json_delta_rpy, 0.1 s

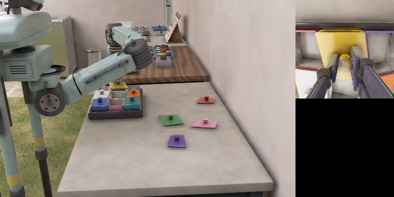R 417 449 919, -1 0 -100, 100 5 -1, 20. Base. Camera 625 -1129 1409, -4 94 -35, 100 3 -4

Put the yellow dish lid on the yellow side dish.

{"arm": {"position": {"x": 0.1, "y": 0.0, "z": -4.0}, "grip": 0.00}}
